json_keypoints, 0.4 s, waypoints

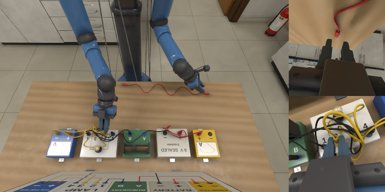R 555 -78 883, 69 -11 -71, -16 -99 0, 11. L 303 433 857, 7 68 -73, -99 11 0, 23. Base. Camera 754 112 1577, -48 0 -88, -1 100 0
{"right": {"points": [471.6, -64.0, 969.0, 557.2, -62.3, 883.5, 552.1, -93.2, 883.4]}, "left": {"points": [294.1, 351.8, 945.2, 281.2, 435.5, 857.5, 324.2, 430.8, 857.3]}, "base": [0.0, 0.0, 0.000]}

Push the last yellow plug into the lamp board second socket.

{"right": {"points": [471.5, -64.8, 961.0, 556.1, -68.6, 875.4, 552.8, -88.6, 875.4]}, "left": {"points": [294.2, 351.8, 945.4, 281.2, 435.5, 857.7, 324.3, 430.7, 857.5]}, "base": [-0.1, 0.2, 0.000]}
